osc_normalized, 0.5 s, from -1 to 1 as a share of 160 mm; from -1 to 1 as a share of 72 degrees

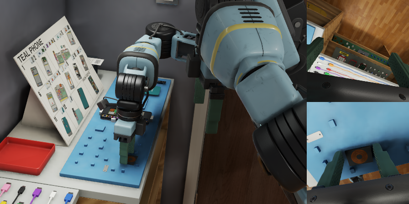R 453 -153 30, 0 0 -100, -35 -94 0, 50. L 330 157 335, 0 0 -100, 0 100 0, 110. Base. Camera 538 923 744, -12 -88 -45, -99 10 7

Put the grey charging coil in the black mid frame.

[-0.001, 0.001, -0.040, 0.000, 0.000, 0.000, 0.09, 0.000, 0.000, 0.000, 0.000, 0.000, 0.000, -1.00, 0.000, 0.000, 0.000]
